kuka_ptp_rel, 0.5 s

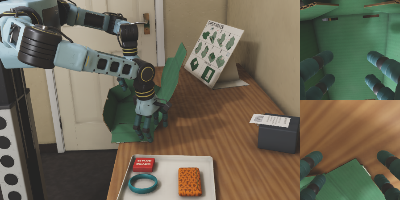R joints 87 62 -110 101 -91 56 -18, 486 -265 43, 12 20 -97, -56 -79 -24, 70, tips 18 -43 131, 19 43 131, -19 42 131, -19 -43 131. L joints 70 31 -82 111 -107 92 76, 394 57 93, 0 -1 -100, 100 -4 0, 43, tips 18 30 131, 19 -29 131, -19 -29 131, -19 30 131. Torso joints 721. Base. Camera 530 -1318 534, -4 94 -34, 100 3 -5

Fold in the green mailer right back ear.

R: PTP_REL {A1 -1.39, A2 -7.88, A3 0.49, A4 -12.45, A5 5.75, A6 -0.63, A7 -7.64}
R: GRIP(69.8)
L: PTP_REL {A1 -5.73, A2 -2.37, A3 -5.18, A4 -6.76, A5 -7.20, A6 -6.93, A7 -0.30}
L: GRIP(43.3)
SET_torso({t1 2.1})
